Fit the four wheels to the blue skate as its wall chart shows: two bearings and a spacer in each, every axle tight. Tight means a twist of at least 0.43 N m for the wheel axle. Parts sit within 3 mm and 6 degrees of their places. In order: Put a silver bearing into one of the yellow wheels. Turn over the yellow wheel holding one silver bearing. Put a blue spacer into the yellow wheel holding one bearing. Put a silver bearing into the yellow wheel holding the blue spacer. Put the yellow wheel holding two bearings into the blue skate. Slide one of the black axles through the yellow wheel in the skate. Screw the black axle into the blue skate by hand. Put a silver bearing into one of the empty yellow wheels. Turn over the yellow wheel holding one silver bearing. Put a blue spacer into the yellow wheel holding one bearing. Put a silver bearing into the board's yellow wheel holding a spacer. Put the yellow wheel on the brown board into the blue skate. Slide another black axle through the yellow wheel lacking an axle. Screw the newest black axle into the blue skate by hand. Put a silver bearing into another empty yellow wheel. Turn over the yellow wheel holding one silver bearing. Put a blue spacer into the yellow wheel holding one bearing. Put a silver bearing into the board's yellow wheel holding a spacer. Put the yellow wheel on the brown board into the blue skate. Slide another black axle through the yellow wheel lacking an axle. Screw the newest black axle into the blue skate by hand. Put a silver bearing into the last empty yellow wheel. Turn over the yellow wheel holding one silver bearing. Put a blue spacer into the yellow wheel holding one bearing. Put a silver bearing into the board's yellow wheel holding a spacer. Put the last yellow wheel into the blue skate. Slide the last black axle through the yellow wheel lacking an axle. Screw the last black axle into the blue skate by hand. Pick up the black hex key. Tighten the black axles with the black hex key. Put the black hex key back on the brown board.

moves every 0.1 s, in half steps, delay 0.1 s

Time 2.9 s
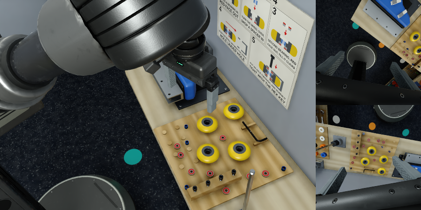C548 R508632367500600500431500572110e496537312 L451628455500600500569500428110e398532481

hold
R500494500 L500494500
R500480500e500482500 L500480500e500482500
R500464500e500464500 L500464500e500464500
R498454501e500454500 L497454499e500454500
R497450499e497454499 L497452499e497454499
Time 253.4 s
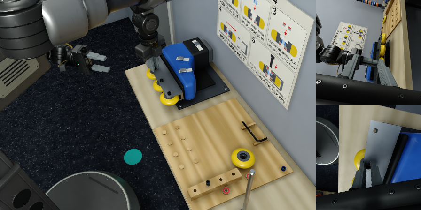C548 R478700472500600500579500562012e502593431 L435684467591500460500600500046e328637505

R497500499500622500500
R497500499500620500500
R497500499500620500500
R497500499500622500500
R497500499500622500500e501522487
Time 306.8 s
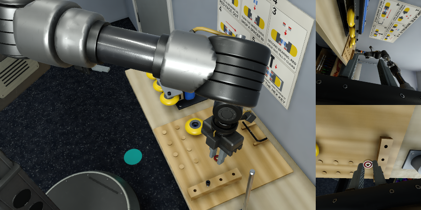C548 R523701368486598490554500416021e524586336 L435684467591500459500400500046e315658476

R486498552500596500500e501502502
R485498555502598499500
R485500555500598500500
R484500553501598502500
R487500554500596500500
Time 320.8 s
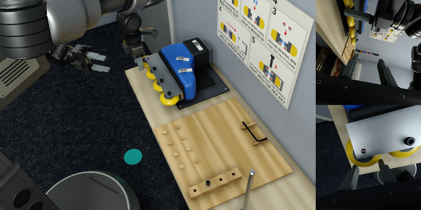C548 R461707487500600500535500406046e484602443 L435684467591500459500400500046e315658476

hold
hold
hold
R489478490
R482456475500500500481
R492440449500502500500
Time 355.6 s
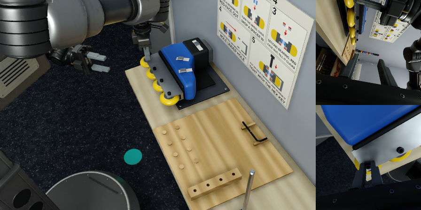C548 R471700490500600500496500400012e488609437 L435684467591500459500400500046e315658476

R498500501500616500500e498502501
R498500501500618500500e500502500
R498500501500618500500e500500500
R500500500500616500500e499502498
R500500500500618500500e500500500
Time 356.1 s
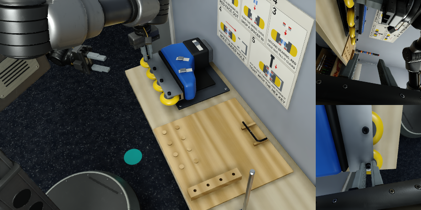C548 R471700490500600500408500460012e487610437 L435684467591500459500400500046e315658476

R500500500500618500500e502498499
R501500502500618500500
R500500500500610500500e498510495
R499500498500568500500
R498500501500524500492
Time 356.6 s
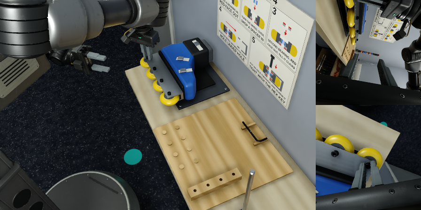C548 R471700490500600500422500563012e487611436 L435684467591500459500400500046e315658476

hold
hold
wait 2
R500500500500500500515
R500500500503500501512
hold
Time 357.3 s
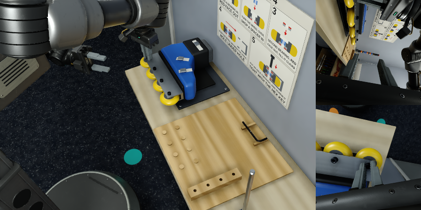C548 R471700490500600500430500571012e487611436 L435684467591500459500400500046e315658476

R500500500500500500500
R501488497
R506466493499498498500
R523442477497490497489e542452490
R542426451496482495500e566420481
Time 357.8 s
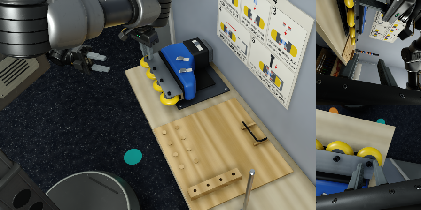C548 R472697490501600500429500571024e489610435 L435684467591500459500400500046e315658476

R561432427492476492500e574406469
R576456409491470489500e570408460
R583478402490468487500e562426453
R585492401490468487500e556440444
R583498402490468487500e550454440
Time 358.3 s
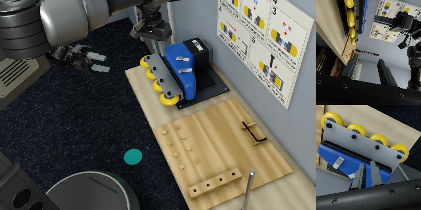C548 R488683470510599496415511552013e507588426 L435684467591500459500400500046e315658476

R585500401492466486500e547474433
R584500403494466487500e547486420
R583500402494468487500e545486414
R581500402495468485500e544496402
R584498403497466484500e540500388
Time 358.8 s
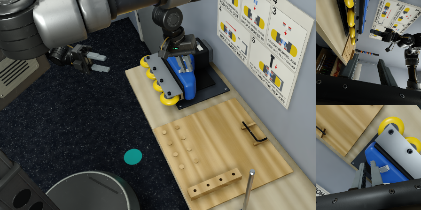C548 R511683444524597495406524522013e521580406 L435684467591500459500400500046e315658476

R584504403497466484500e535498382
R582514404500468485500
R582534404500468485500e516524359
R580562405502468486500e501538359
R579584408502468486500e491544371
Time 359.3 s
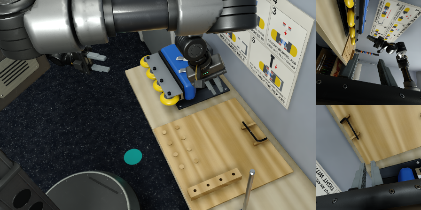C548 R534687418538592503408538492013e529583373 L435684467591500459500400500046e315658476

R577590413504468485500
R564576428505472487500e482538425
R544552452504480489500e486528454
R521530478504488494500
R506512495
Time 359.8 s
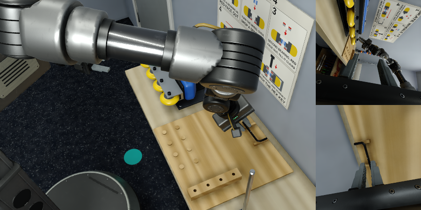C548 R553707397546587516418549471013e526593349 L435684467591500459500400500046e315658476

R500502500
hold
hold
hold
hold
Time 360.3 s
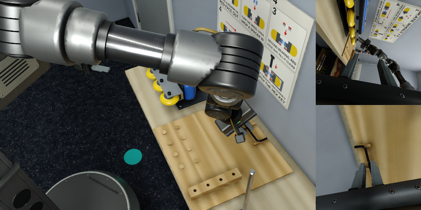C548 R553708396547587518419550469013e525594348 L435684467591500459500400500046e315658476

hold
R503508503
R509518505
R514524507
R514526507
R511520504500502500500
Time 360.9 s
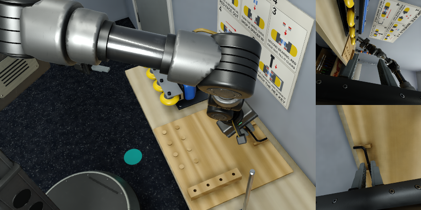C548 R555712397547587518419550469013e525596351 L435684467591500459500400500046e315658476

R505512502
R502506499
R500502500
hold
R500500500500500500487
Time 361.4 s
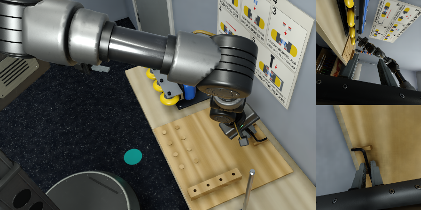C548 R557715398547587517419550470013e525599353 L435684467591500459500400500046e315658476

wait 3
R500500500
hold
hold
R498478501500498500500 L500500500500500500478
R492452506500492500500 L502500499
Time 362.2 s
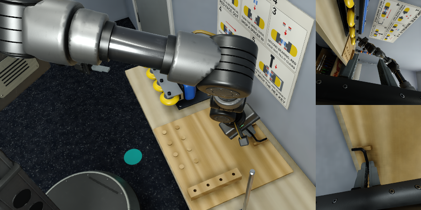C548 R557715398547587517419550470005e525599353 L435684467591500459500400500046e315658476

R473426519500474500500 L510498493
R452406535500454500500 L523498483
R430402549500432500500 L545498469
R414408562500416500500 L567498455
R409430567501410502500 L580500449
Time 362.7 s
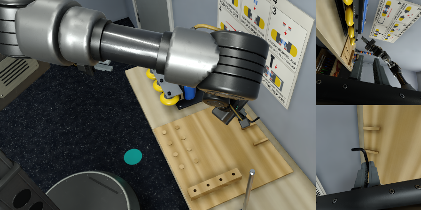C548 R547695405539587531433550444005e525586339 L440683463591500459500400500024e320659474

R406452568503408501500 L586498446
R406478568503408501500e509490520 L584498447
R404492569501408502500 L581498446
R406498568500408500500 L578498450
R405500567500408500500 L574498454
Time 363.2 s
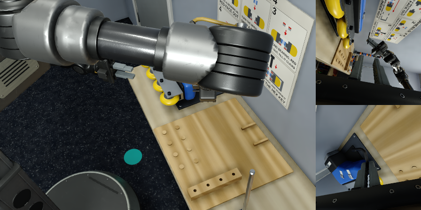C548 R521684422502587550497550413005e525582340 L463683449591500459500400500024e340661466

R404500565500408500500 L554498465
R404500565498408501500 L533500476
R413500561498414501500e508498626 L514500492
R421498555500420500500e500492627
R441498539500440500500e494492599
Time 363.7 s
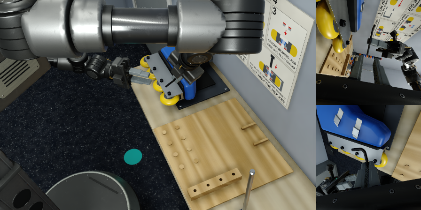C548 R496684439463587534564550441005e529584368 L476683440591500459500400500024e353660461

R462498523500462500500
R484500507500482500500
hold
hold
hold
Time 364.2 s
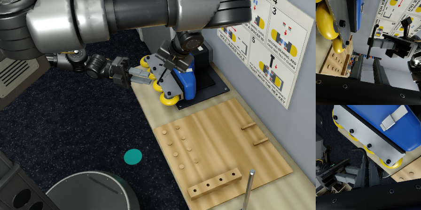C548 R487684445455587520579550465005e528583383 L476683441591500459500400500024e353660461

hold
Le498496514
Le496494521
L500500500e498494521
L507500497e506496508
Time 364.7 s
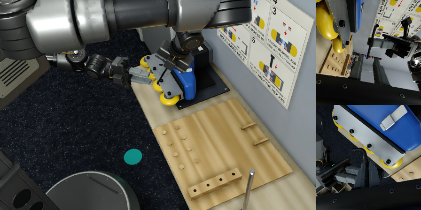C548 R487684445455587520579550465005e528583383 L476683441591500459500400500024e353659463

L516498493e519494498
L530500484e532490488
L539500480e544488485
R500500500 L537500484
L524500489
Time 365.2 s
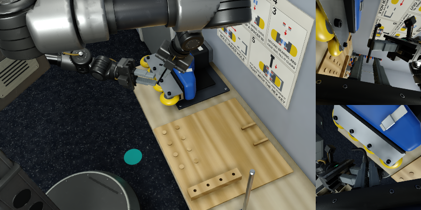C548 R487684445455587520579550465005e528583383 L482683438591500459500400500024e359657462

L509500496
hold
hold
L500500500500500500476
hold
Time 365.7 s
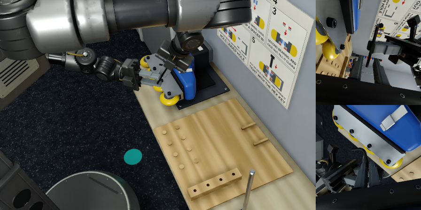C548 R487684445455587520579550465005e528583383 L485683437591500459500400500024e363656461

hold
hold
hold
hold
hold
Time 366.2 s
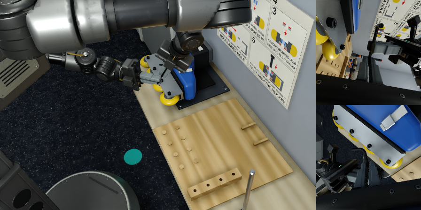C548 R487684445455587520579550465005e528583383 L485683436591500459500400500005e363655461

hold
R500500500500500500514
R500500500500500500513
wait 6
R500494500
R505486498
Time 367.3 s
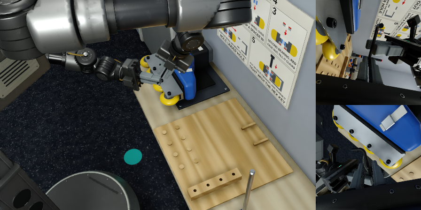C548 R487684445455587520579550465018e528583383 L485683436591500459500400500005e363655461

R511468495
R513440494
R508418494500502500500
R503408497499510498500
R498420495498528490500e503456457 L498500501507500497500
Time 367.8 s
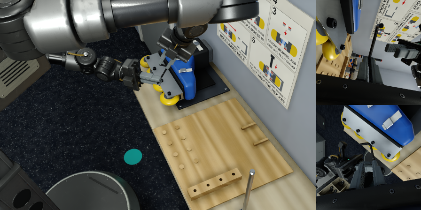C548 R490669444455587521579550464018e529576378 L485683436591500459500400500005e363655461

R491448491496554480500e500464465 L498500501524498489500
R487472490492574473500 L500500500544498480500
R487488490488580473500 L500500500564500471500
R487498490487576475500 L498498501572500466500
R488502492484576479500 L499500503576500464500
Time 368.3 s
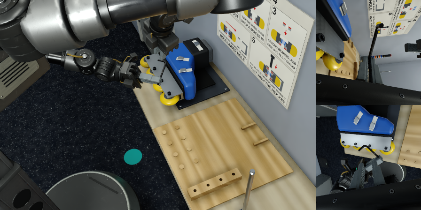C548 R487659441491595531553531421018e529567374 L485683436591500460483409462005e363655463

R488502492480576480500e460454656 L501500502577500466500
R488500492477578482500e435450673 L500498500579500465500
R487500490473584484500e423456661 L497498499586500462500
R486500489470586487500 L498500501586500462500
R491500491475568494500 L500500500566500471500
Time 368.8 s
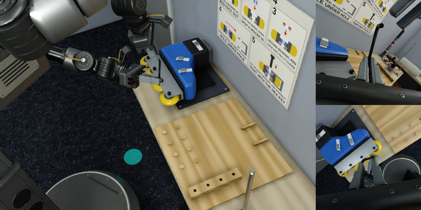C548 R484659439522597506487509401018e517557412 L485683437591500459461471413005e364652469

R494504492483544497500 L501500497542500481500
R498516495491522500500 L503500497520500491500
R499530498 L501500497505500498500
R500550500
R498562501
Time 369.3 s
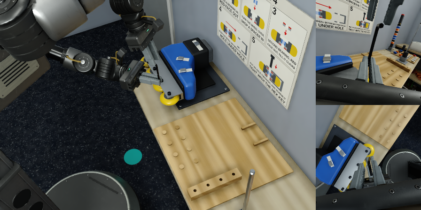C548 R483664438523597489459500409018e509559423 L485683436591500459459500409005e366650471

R498560501e495548513
R499550498e492540512
R501534497
R500520500502500499482
R500508500
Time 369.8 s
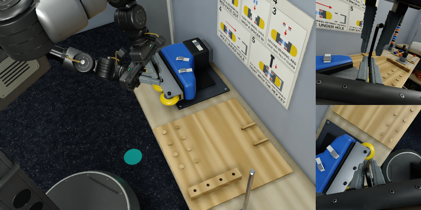C548 R483677438523597489459500409018e509570426 L485683436591500459459500409005e365650471

R498502501
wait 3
R500500500
hold
hold
L500500500500500500519
hold
Le504494505
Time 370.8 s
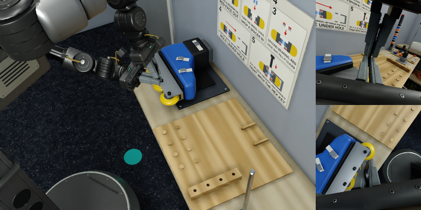C548 R483678437524597489459500409005e509571426 L485683437591500459459500409005e365650471

hold
hold
hold
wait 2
L482498508
R500500500500498500500 L458498519
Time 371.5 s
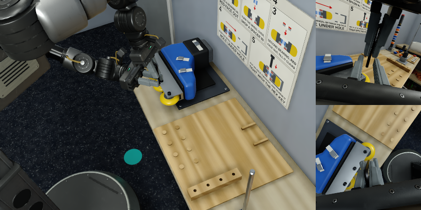C548 R483678438524597490459500409005e509572426 L485683436591500459459500409024e366650472

R500498500500488500500 L431500533
R501498502500474500500 L410500544
R504498500500454500500 L400502556
R509500500500432500500 L395502564
R512504501500420500500e526514464 L398502565e406484555
